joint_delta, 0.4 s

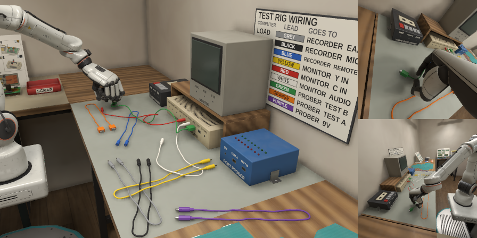R joints -42 -1 120 -62 68 84, 498 224 27, 4 5 -100, 80 -60 0, 3, tips 25 49 155, 25 85 157, 9 62 105, -14 57 94, -31 55 85. Torso joints 355. Base. Camera 223 -1093 519, 39 83 -40, 90 -43 0

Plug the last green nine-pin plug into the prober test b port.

R498530483498490515500t500499500i500500499m500500500r500501500l501501499 B500500500
